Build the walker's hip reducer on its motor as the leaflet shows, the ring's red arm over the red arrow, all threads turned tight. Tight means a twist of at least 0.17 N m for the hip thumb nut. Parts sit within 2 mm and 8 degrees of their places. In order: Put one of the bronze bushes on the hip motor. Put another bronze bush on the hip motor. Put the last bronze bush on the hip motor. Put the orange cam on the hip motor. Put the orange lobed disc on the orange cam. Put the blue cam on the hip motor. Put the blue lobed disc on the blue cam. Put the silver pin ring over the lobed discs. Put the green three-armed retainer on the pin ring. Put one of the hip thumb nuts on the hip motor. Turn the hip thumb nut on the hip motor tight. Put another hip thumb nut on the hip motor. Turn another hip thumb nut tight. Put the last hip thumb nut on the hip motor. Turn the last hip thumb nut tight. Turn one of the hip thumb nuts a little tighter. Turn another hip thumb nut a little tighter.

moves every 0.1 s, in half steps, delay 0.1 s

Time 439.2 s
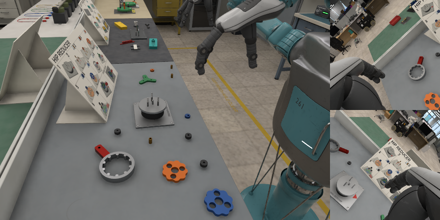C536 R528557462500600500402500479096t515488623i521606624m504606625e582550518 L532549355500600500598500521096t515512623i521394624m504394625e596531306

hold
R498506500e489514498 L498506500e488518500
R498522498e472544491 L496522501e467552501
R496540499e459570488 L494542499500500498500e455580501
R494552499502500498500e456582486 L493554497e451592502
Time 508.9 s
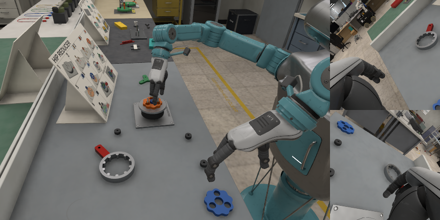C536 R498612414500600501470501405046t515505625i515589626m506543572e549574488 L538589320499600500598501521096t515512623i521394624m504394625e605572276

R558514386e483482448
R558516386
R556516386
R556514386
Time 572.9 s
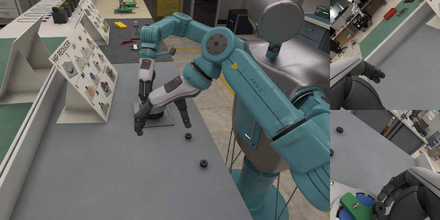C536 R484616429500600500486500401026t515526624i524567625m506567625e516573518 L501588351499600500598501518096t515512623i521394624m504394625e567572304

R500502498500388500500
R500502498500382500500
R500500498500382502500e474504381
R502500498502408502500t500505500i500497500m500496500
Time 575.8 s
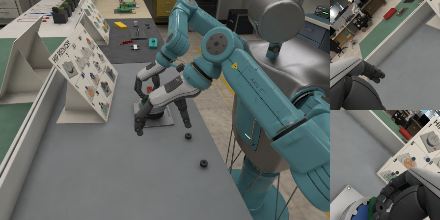C536 R485616429500600499400500509015t514532624i523562625m506562625e519552495 L501589351499600500598501518096t515512623i521394624m504394625e567572304

R498500500502620500500e502490389
R500500500502608500500e504500401
R500500500502566500500
R500500500
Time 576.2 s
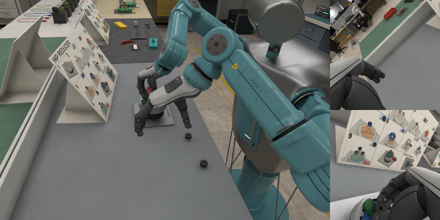C536 R485616428500600500436500577015t514531624i523562624m506561625e519551477 L501589351499600500598501518096t515512623i521394624m504394625e567572304

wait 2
Rt502511497i500497499m500496498
Rt501503500i500499500m500499500
Rt500499500i500501500m500501500
R500500500500502498500t500499500i500502500m500502500
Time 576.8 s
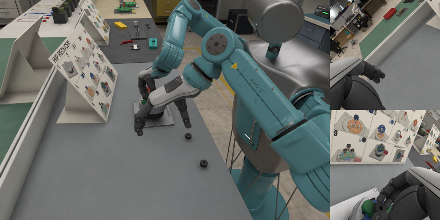C536 R485616428499600500439499580016t514531624i524562624m506561625e519551476 L501588351499600500598501518096t515512623i521394624m504394625e567572304

Rt500499500i500502500m500502500
Rt500498500i500503500m500503500
Ri500501500
Ri500499500
R500500500500488500500i500500501m500502500
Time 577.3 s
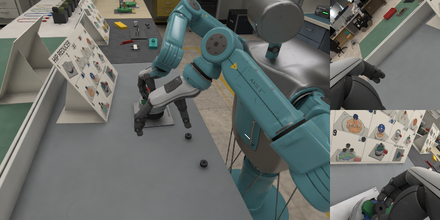C536 R485616429500600500440500580023t514528625i523565625m506565625e519551476 L501589351499600500598501518096t515512623i521394624m504394625e567572304

R500500500500446500500t501499500i500501501
R500500500500406500500i500502501e504486579
R500500502500386500500i500502500
R500500502500382500500e504510611
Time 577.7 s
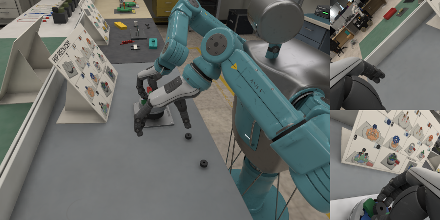C536 R484616428500600500410500544025t515527625i524566626m506567625e519550490 L501588351499600500598501518096t515512623i521394624m504394625e567572304

R500500500500382498500m500501501
R500500500500384498500
R498500500498392500500e505544587
R498500500498400500500
